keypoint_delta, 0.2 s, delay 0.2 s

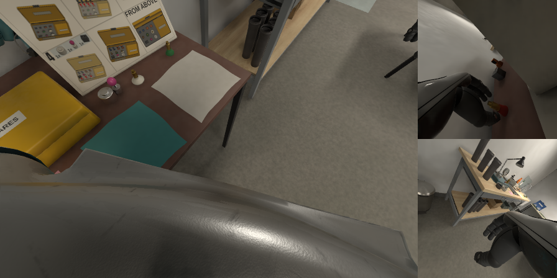R 510 280 359, 0 100 0, 12 0 99, 40, tips 15 19 124, 21 74 125, 4 74 125. L -558 416 586, -11 88 45, -38 38 -84, 38, tips 15 -21 125, 21 -74 126, 4 -73 126. Base. Head 14 69. Camera 462, 0 93 36, 100 0 0

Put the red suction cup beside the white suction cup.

R500500500499500495500500504t500500500i500501500m500499500 L502510501502498504498502497t500500500i500500500m500500500 B500500500
